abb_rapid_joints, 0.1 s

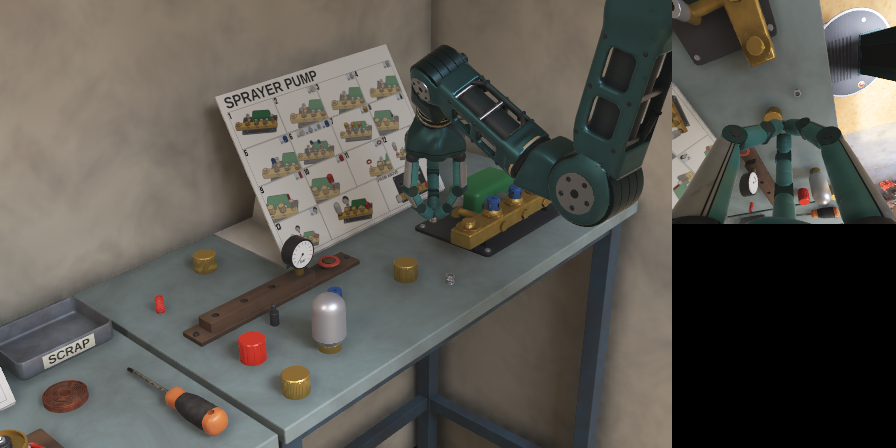R joints -1 4 113 -27 -87 -140, 438 -42 123, 0 0 -100, -71 70 0, 3, tips 0 -10 152, 8 5 152, -9 5 153. Torso joints 811. Base. Camera -405 896 707, 68 -59 -44, -67 -74 -3
MoveAbsJ [-1.3,3.9,112.9,-27.3,-86.8,-139.8], vmax, fine, tool0;
g_MoveTo 3.0;
Set_thumb [0.0,-10.4,152.0];
Set_index [7.8,4.5,152.5];
Set_middle [-8.7,5.0,152.5];
Set_torso [811.3];
Set_base [0.0,0.0,0.0];

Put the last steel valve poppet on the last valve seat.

MoveAbsJ [7.2,3.6,113.0,-26.8,-85.9,-141.5], vmax, fine, tool0;
g_MoveTo 0.0;
Set_thumb [0.0,-2.2,148.1];
Set_index [-3.2,-1.9,146.2];
Set_middle [2.6,-1.6,146.2];
